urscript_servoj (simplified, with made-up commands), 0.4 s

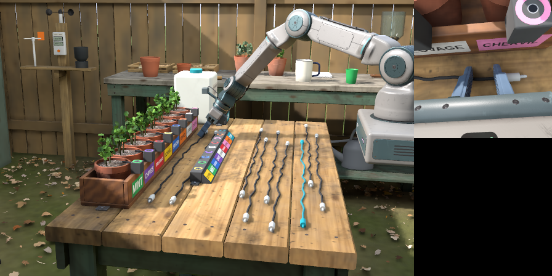R joints 34 68 12 72 36 13 -68, 741 -281 17, 57 2 -82, 4 -100 1, 34. Torso joints 600. Base. Camera 325 1576 487, 20 -95 -25, -98 -21 1
servoj([0.5934, 1.1885, 0.2078, 1.2550, 0.6221, 0.2302, -1.1816])
rq_move(176)
set_torso([0.600])
set_base([0.000, 0.000, 0.0000])

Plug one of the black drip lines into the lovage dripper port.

servoj([0.6325, 1.1631, 0.2466, 1.3204, 0.6172, 0.1955, -1.2126])
set_base([0.000, 0.000, -0.0004])
